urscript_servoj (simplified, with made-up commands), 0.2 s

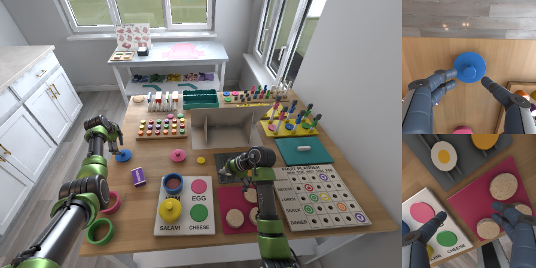R joints 1 9 109 -144 96 -53, 530 -162 959, 0 1 -100, -45 -89 -1, 82, tips 0 -50 146, 12 49 147, -12 49 147. L joints 16 48 43 15 -53 157, 775 395 942, 0 0 -100, 100 -4 0, 44, tips 0 31 145, 12 -30 147, -12 -30 147. Torso joints 683. Base. Camera 116 -3 1691, 70 -3 -71, -5 -100 0
right: servoj([0.0162, 0.1508, 1.8972, -2.5124, 1.6694, -0.9293])
right: rq_move(89)
right: set_thumb([0.000, -0.050, 0.146])
right: set_index([0.012, 0.049, 0.147])
right: set_middle([-0.012, 0.049, 0.147])
left: servoj([0.2785, 0.8320, 0.7540, 0.2618, -0.9248, 2.7338])
left: rq_move(166)
left: set_thumb([0.000, 0.031, 0.145])
left: set_index([0.012, -0.030, 0.147])
left: set_middle([-0.012, -0.030, 0.147])
set_torso([0.683])
set_base([0.000, 0.000, 0.0000])

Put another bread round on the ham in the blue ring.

right: servoj([0.1537, 0.1224, 1.9255, -2.4988, 1.7039, -0.9749])
right: set_index([0.012, 0.050, 0.147])
right: set_middle([-0.012, 0.050, 0.147])
left: servoj([0.2784, 0.8324, 0.7532, 0.2612, -0.9242, 2.7339])
left: set_thumb([0.000, 0.032, 0.145])
set_base([0.000, 0.000, 0.0001])
